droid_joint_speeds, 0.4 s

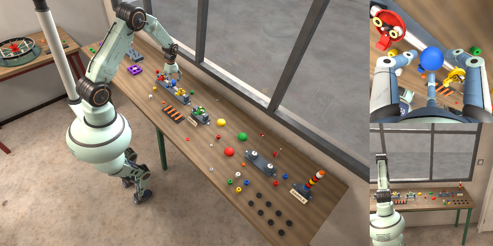R joints -9 37 101 -1 36 90, 499 80 92, 1 1 -100, 17 -99 -1, 64, tips 0 -40 147, 35 20 146, -34 20 147. Torso joints 301. Base. Camera -192 -851 1021, 42 49 -76, 76 -65 0

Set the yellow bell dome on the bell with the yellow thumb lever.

[0.00, -0.15, -0.01, 0.00, 0.16, 0.00, 0.56, 0.000, 0.000, 0.000, -0.002, -0.002, -0.001, 0.000, 0.000, 0.000, 0.000, 0.000, 0.000, 0.000]
